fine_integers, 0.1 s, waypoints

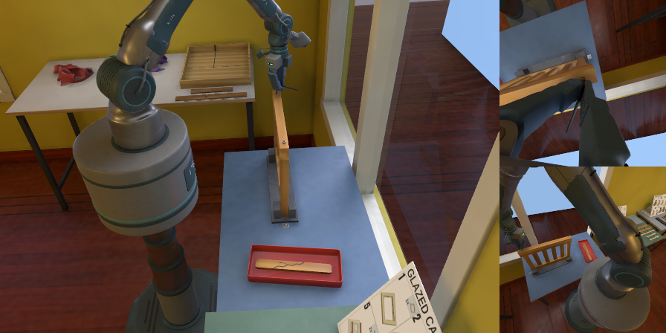R 479 378 367, 0 2 -100, 55 84 2, 4. Camera 382 -1001 1119, -2 77 -64, 100 -2 -6
47853,37799,36688,-8962,-30033,-323,390

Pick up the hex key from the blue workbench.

47360,37315,36531,-20213,-23997,-325,0
